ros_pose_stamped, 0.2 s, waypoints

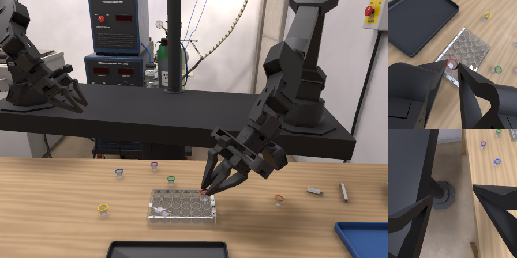R 295 -150 122, -14 62 -78, 95 29 6, 66. L 509 209 61, 33 -53 -78, -84 -54 1, 18. Camera 934 225 364, -91 -11 -40, -13 99 3
right_pose: {position: {x: 0.2946, y: -0.1502, z: 0.1223}, orientation: {x: -0.552, y: -0.763, z: -0.221, w: 0.252}}
right_gripper: {position: 0.0660}
left_pose: {position: {x: 0.5087, y: 0.2088, z: 0.0611}, orientation: {x: 0.828, y: -0.451, z: 0.291, w: 0.164}}
left_gripper: {position: 0.0179}

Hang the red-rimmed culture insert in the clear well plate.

right_pose: {position: {x: 0.2946, y: -0.1502, z: 0.1222}, orientation: {x: -0.553, y: -0.763, z: -0.221, w: 0.252}}
left_pose: {position: {x: 0.5088, y: 0.2088, z: 0.0600}, orientation: {x: 0.828, y: -0.450, z: 0.292, w: 0.164}}
left_gripper: {position: 0.0166}
